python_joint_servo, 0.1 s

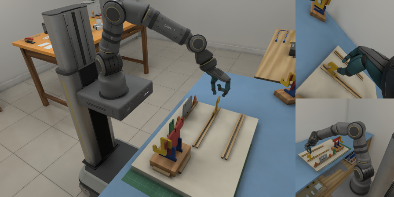R joints 21 18 36 104 -38 29 39, 549 83 119, 0 0 -100, 100 -1 0, 11, tips 13 23 105, 13 57 105, 6 36 62. Torso joints 465. Base. Camera 707 -646 586, -47 68 -56, 84 54 -5
arm.servo_j([0.366, 0.320, 0.631, 1.817, -0.662, 0.499, 0.684])
arm.gripper.move(0.011)
arm.move_thumb(0.013, 0.023, 0.105)
arm.move_index(0.013, 0.057, 0.105)
arm.move_middle(0.006, 0.036, 0.062)
torso.move(0.465)
base.move(0.000, 0.000, 0.000)

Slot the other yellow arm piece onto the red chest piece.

arm.servo_j([0.319, 0.351, 0.575, 1.849, -0.739, 0.442, 0.763])
arm.gripper.move(0.004)
arm.move_thumb(0.013, 0.028, 0.105)
arm.move_index(0.013, 0.052, 0.105)
